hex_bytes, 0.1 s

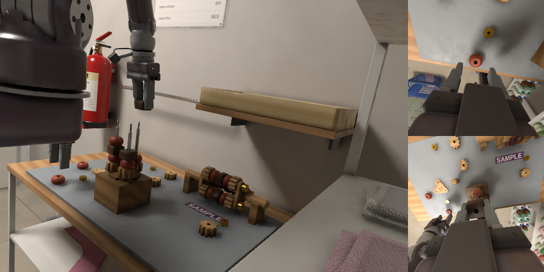R -172 86 828, 9 99 11, 79 -1 -62, 36. L -434 317 859, 0 100 0, 80 0 -60, 60. Base. Camera 405, 3 19 98, 99 -14 0

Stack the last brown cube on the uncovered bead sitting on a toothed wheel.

800800800800800800A748028008098027F77F95D0800800800
